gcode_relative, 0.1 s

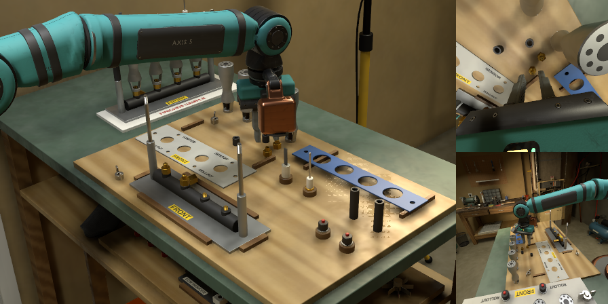R 848 63 914, 0 0 -100, 95 -30 0, 27. Camera 218 -1101 1608, 37 79 -48, 89 -44 -5

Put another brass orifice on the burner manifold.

G91 G1 X0.4 Y-0.6 Z-3.7 A0.0 B0.0 C-0.3 S26.8
